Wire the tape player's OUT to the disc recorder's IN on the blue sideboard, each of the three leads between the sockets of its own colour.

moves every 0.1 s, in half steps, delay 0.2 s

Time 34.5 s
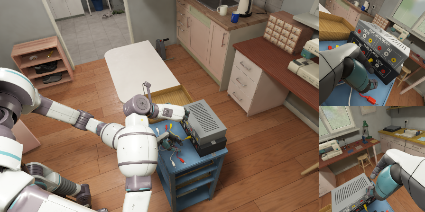C545 R512679414528574561591500458012t521535653i523581655m509554593e463683286 L511759417581551472468499405009t521463653i523421655m509446592e361741465

L500534470501538507500
L505534480500538504500e512466551
L507532494500536504500
L507520503500530504500
L506514505500524504500
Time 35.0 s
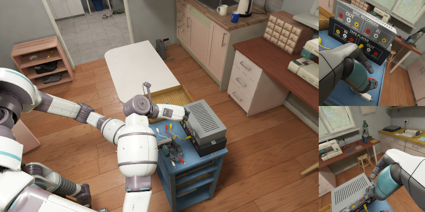C545 R512679414528575561591500458012t521535653i523581655m509554593e464683286 L509768408565555448439498421009t521463653i523421655m509446592e361735475

L505506504500514504500
hold
hold
L505506502t500502500i500498500
L512512503
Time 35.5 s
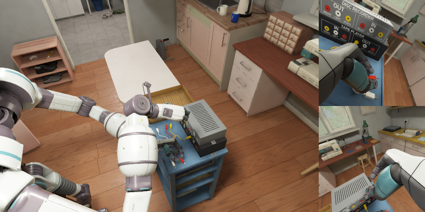C545 R512679414528575561591500458012t521535653i523581655m509554593e464683286 L510771408556557440428496430009t521463653i523421655m509446592e364729484

L512518503
L507518503
L504516502
L503510499
hold
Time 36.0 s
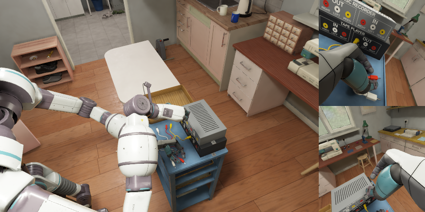C545 R512679414528575561591500458012t521535653i523581655m509554593e464683286 L512775409556557440428496430012t521465653i523419655m509446593e365730482

L500504500500502500500
hold
hold
L500504500t499498500i500501500
L500506500t499495500i500504500e502498501
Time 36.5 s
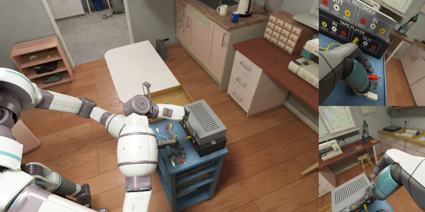C545 R512679414528575561591500458012t521535653i523581655m509554593e464683286 L512775408555557439428496431011t522465653i524419655m509446593e365730482

Le502498501
Lt499495500i500505500
L500506500t499495500i500505500
Lt498495500i500505500
Lt498494500i500506500
Lt498494500i500506500
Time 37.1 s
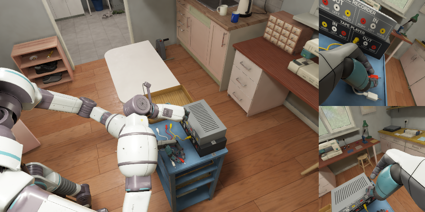C545 R512679414528575561591500458012t521535653i523581655m509554593e463683286 L512775409555557439428496431003t523459654i524424655m509446593e366729482

Lt498497499i500502499
Lt499492497i501508497m500500499
L500502500t500485495i503514495m500501496
L500496500502498501500t500481493i503518493
L499484497502488501500m500500496
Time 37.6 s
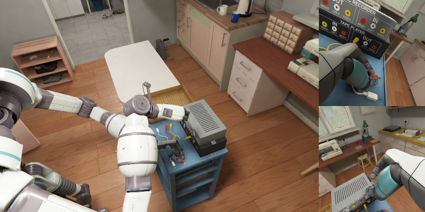C545 R512679414528575561591500458012t521535653i523581655m509554593e463683286 L512775408555557439428496431000t523456654i524427655m509446592e366729482

L497472497500478500500t500485495i502515495m500500496e493522473
L495464496500468500500t500487496i502514496m500500496e493528457
L496460498500462500500t501485495i503515495m500500496e498532446
L501456498501460498500t502483494i503518494m500500496e505532439
L504460502500460500500t502482494m500500496e512528435
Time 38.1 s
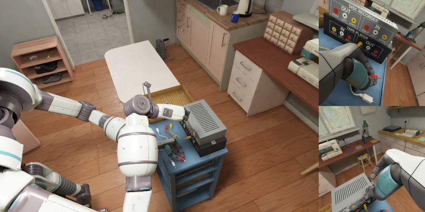C545 R512679414528574561591500458012t521535653i523581655m509554593e464683286 L512769409565557450441496419000t522455653i524427655m509446585e364733477

L510462507500460500500m500500496e521522433
L516462509500458500500i503518493m500499497e531516431
L518474513502458501500e536512429
L524480515502460501500e543508429
L529490519502460501500e545500428
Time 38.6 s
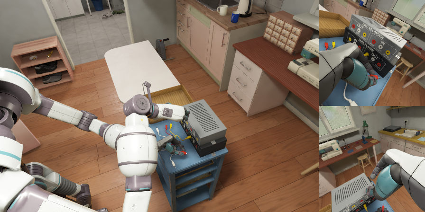C545 R512679414528575560591500458012t521535653i523581655m509554593e463683286 L515759412579557478476496403000t522455653i524428655m509445579e370740458

L530506520500458500500e549496425
L532516517501458498500e551492424
L529524513502458501500e553488421
L524524506502458501500e553484421
L518520499500460500500e560472435
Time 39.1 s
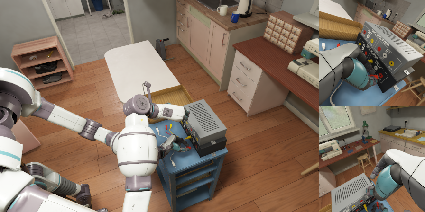C545 R512679414528575560591500458012t521535653i523581655m509554593e463683286 L522759418582557504508496400000t522455653i524428655m509445579e379739444

L511518496500464500500e560466454
L507510499502470501500e557462471
L504506500501480503500e541470481
L503504499499488502500e526480492
Lt503485495i503515495m500499499
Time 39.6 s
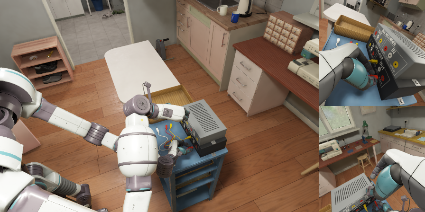C545 R512679414528574561591500458012t521535653i523581655m509554593e464683286 L526764419577557530539497408000t522455653i524428655m509445579e395731429

Lt502490497i501510497
Lt502492498i501508498
hold
Lt502491497i502510497
L504500500501496498500t502490497e510492498
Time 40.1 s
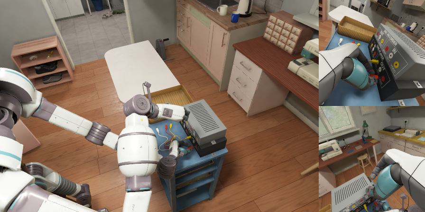C545 R512679414528574561591500458012t521535653i523581655m509554593e464683286 L526764419576557532541496409000t523456653i524427655m509444578e397730428

L509498500501494498500e519484497
L511498500e521482503
L507502503e516484507
L509500504e515486511
L509498504e514486508
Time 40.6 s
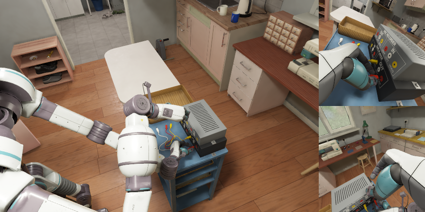C545 R512679414528574561591500458012t521535653i523581655m509554593e464683286 L527764419575556534543496410000t523456653i525427655m509444578e400728428

Le508492506
hold
Lt502488497i501513496
Lt502490497i501511496
Li501510497
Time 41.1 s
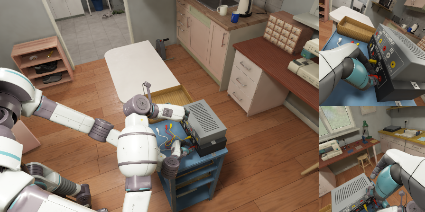C545 R512679414528574561591500458012t521535653i523581655m509554593e463683286 L528764420575557534543496410000t523455653i524427655m509444578e402725430

L504502502501498498500t502489497i502511497
L506506501503494493500t502490497i501510497
L511506500505492489500t502489497i502512496e516486488
L513506501504494491500t503487496i502514495e518484493
L514502504t503486496i502516495e514486498
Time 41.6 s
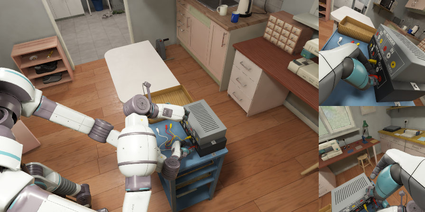C545 R512679414528574561591500458012t521535653i523581655m509554593e463683286 L529764420576554536545496411000t522455653i524427655m509444578e403725429

Lt504484495i503517494e508492497
Lt503482494i503519493
hold
L505504502t504483494
Lt503489496i502512496
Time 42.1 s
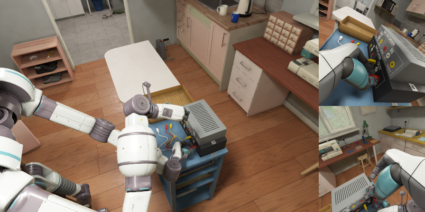C545 R512679414528574561591500458012t521535653i523581655m509554593e464683286 L530764420577551539547496412000t522455653i524427655m509444578e405722428

L502502501t500497499i500503499
L499502502t500501500i500499500
hold
Lt500501500
Lt500501500i500499500
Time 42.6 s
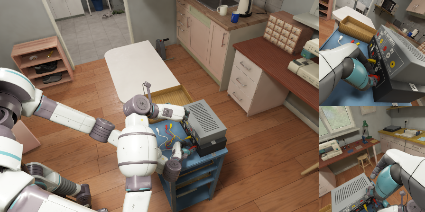C545 R512679414528574561591500458012t521535653i523581655m509554593e464683286 L530765420577551539547496412001t522456653i524425655m509444578e405723428

L498502499502502496500t500504500i499497500
L492508499505512489500i499497499e468530512
L485512500509520480500e438554516
L481514498511524476500m500500502e422564513
L483508499510522478500i500501500m500502509e428556505
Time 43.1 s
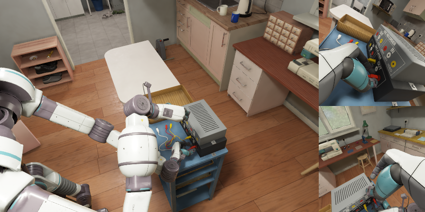C545 R512679414528575561591500458012t521535653i523581655m509554593e463683286 L529765420581547535542496409006t522460653i523423655m509444578e403725429

L490506498507514485500m500501506e453532501
Lt499500500m500501509e480512500
Lm500500506
L500502500m499500506
hold
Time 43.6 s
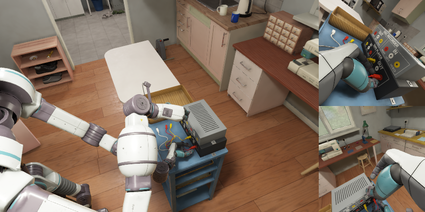C545 R512679414528574561591500458012t521535653i523581655m509554593e464683286 L527766419590534527530496405005t522460653i524423655m509446588e389735431

Lm500500502
hold
L500498500
hold
hold
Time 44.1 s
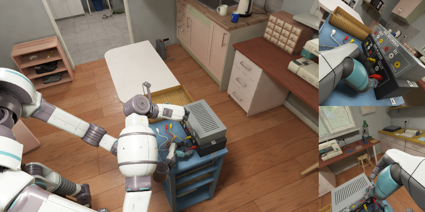C545 R512679414528574561591500458012t521535653i523581655m509554593e464683286 L527766419590534527530496405005t521460653i524423655m509446592e389736431

hold
L498502499t500498500i500501500
L496502498t500496500i500504500
L496502498t500496500
Lt500496500i500504500
Lt500496500i501505500
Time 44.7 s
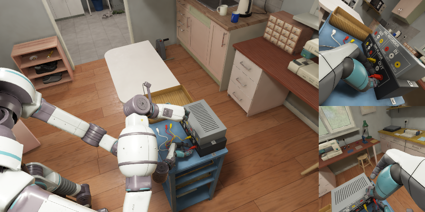C545 R512679414528574561591500458012t521535653i523581655m509554593e464683286 L527766419590534527530496405001t521458653i524425655m509446592e389736431

Lt500496500i500501500
Lt500498499i500503499
Lt500493498i501509498m500500498
L502500501i501508498m500500497
L502498501m500500496
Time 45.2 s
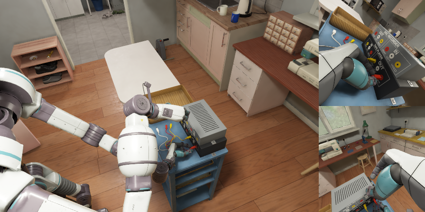C545 R512679414528574561591500458012t521535653i523581655m509554593e464683286 L526766419590534527530496405000t521455653i524428655m509446592e389736431

L506498501t501493498i501508497m500500496
L508498501t501492498i501509497m500500496
Lt501494498i501507498
Lt501493498i501508498
hold
Lt502491498i502510497m500499498
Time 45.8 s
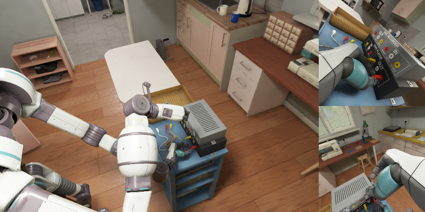C545 R512679414528574561591500458012t521535653i523581655m509554593e464683286 L527766419590534527530496405000t520454653i524429655m509446586e389736430

L505500502500502500500t502490497i502511496m500499497
L507500503499504502500
L506500505499504502500t502488496i502512496m500500498
L509500504499504502500
L512500503499502502500t503486496i502514496m500500498
